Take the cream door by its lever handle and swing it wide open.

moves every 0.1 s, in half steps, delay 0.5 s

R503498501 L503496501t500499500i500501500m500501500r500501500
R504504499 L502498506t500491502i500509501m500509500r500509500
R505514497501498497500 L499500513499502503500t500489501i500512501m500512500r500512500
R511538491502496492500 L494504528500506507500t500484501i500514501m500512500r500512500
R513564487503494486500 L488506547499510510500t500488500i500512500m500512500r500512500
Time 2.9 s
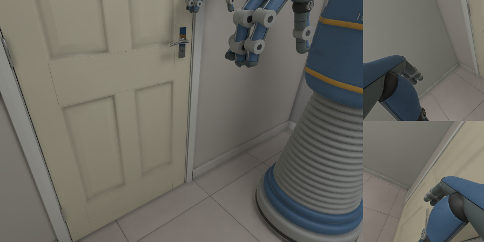C530 R530524530500600500410500457153t526483696i537667699m507668700r478668694e637386529 L542530374500600500590500543154t526517696i537333698m507332700r478331694e657402419

R518592483502494482500e415542480 L481508565499514513500t500488500i500511500m500512500r500512500
R520612480503494479500e401554477 L478512579500516514500t500488500i500511500m500512500r500512500
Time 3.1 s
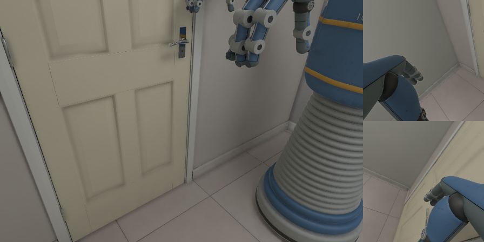C530 R531524530500600500410500457153t526483696i537667699m507668700r478668694e637386529 L542530374500600500590500543154t526517696i537333699m507332700r478332694e657402419

R525624479503492476500e394564474 L476516588501518516500t500488500i500511500m500512500r500512500
R525628479505492478500e392570478 L477516589502518518500t500489500i500511500m500512500r500512500
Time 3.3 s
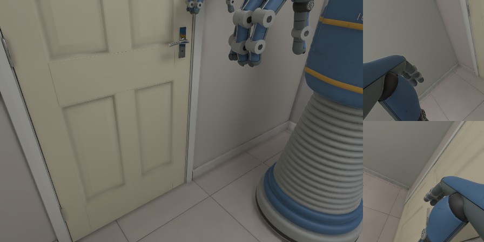C530 R531526530501600500410501457153t526483696i537667699m507668700r478668694e636386529 L541531375499600500591501542138t527507698i537344700m507342700r478342694e657402420

R524626482503492479500e393576479 L477514589502518518500t500490500i500511500m500512500r500512500
R525626483502492482500e395582483 L479514588502518518500t500491500i500512500m500512500r500512500
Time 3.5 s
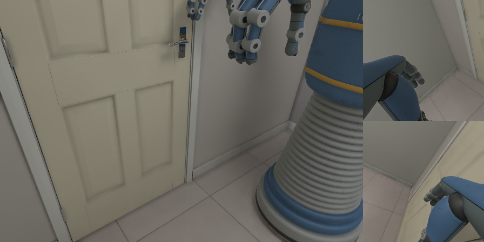C530 R532532529506600501411506455153t526483696i537667699m507668700r478668694e632388529 L540531379496600500592504539121t527498698i537353700m507350699r478349694e658401419

R524626486502492482500e396590484 L479514588502520518500t500491500i500512500m500512500r500512500
R521628488502492482500e399596488 L479514588503520519500t500491500i500512500m500512500r500512500
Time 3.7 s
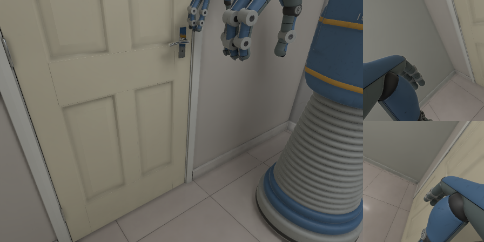C530 R534543527513599502412513453153t526483696i537667698m507668700r478668694e624391527 L537533387491600499594508534107t527491698i537359700m507357700r478357694e658401420

R522628490501494483500e402602490 L479514588505520518500t500491500i500513500m500512500r500512500
R522628493501494483500e408608491 L480514590505520518500t500491500i500511500m500512500r500512500
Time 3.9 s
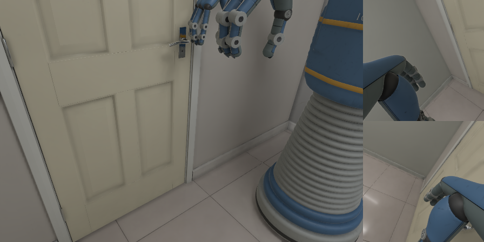C530 R536555525521598504415521451153t526483696i537667698m507668700r478668694e615397525 L534534395486599499595514529092t527484698i537367700m507365700r478365694e658401420

R524628496500494486500e415610494 L480514590505522518500t500490500i500506500m500505500r500505500
R524628496500494486500e420616498 L482512589505522518500t500496500i500501500m499500500r500504500
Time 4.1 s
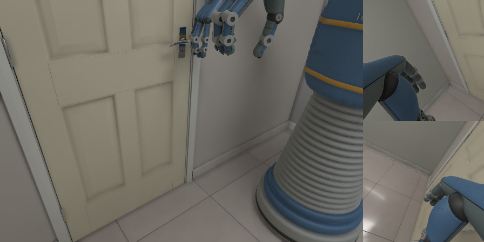C530 R538563524526596505417525450153t526483696i537667698m507668700r478668694e606404523 L532535401482598500595518525082t527480698i537372700m507371700r478371694e657402419

R527628497500494488500e428618500 L482512589505522518500t500495499i500505499m500502499
R528626498500496488500e435620502 L483514588505522518500t500497500i500501500m500503500
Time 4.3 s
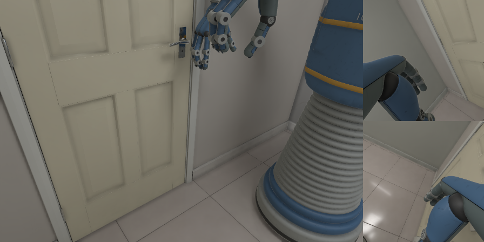C530 R541578523534594508422533447153t526483696i537667698m507668700r478668694e598411522 L529537410474597501595525518065t527473698i537382700m507381700r478380694e656403418

R531626499499494491500e440622504 L483512590505522518500t500494499i500504499m500502499
R532626501497496492500e445622507 L483512588505524518500t501486497i500507498m500503499
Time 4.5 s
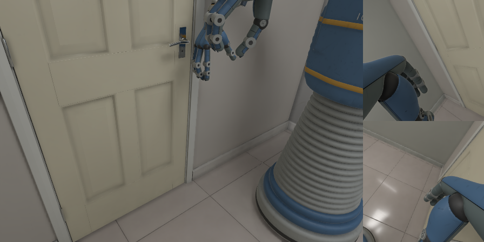C530 R543590523540591509425538446153t526483696i537667698m507668700r478668694e590420521 L527538418469595504595530513052t527467698i537390700m507389700r478388694e655405415

R533626500497494492500 L485512589506524520500t500498500i500501500m500501500
R534626504498496494500 L485512589506524520500t500495499i500502500m500502500
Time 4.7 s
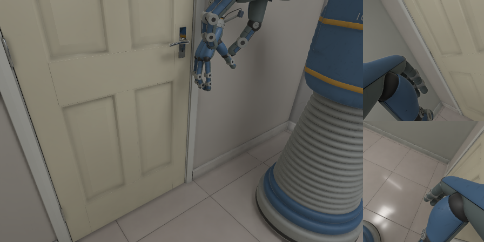C530 R545601523545589510428542444153t526483696i537667698m507668700r478668694e583430521 L524540427464593506593536506049t527464698i537390700m507388700r478389694e653407413

R535624506497496495500e464624519 L486514588508524519500t499507502i500494501m500499501
R538624506495496496500e472626519 L486512588506524520500
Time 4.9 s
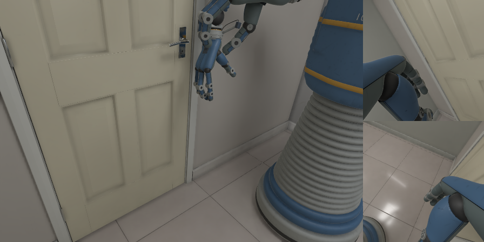C530 R548613523549586511432546443153t526483696i537667698m507668700r478668694e577440521 L522541435459591509591541501044t527461698i537393700m507391699r478390694e650411411

R540624507495496496500 L486512588506526520500i500496501
R542622509496498498500 L489512589506526520500
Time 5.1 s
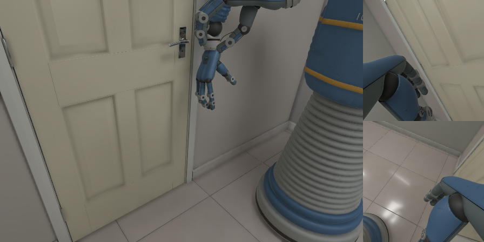C530 R550621523552585511434547442153t526483696i537667698m507668700r478668694e572451521 L521542441456589512589545496037t527456697i537395699m507391699r478390694e648414409

R544622512496498498500e488626529 L488512587508526519500
R545620514e496624527 L489510589508526519500
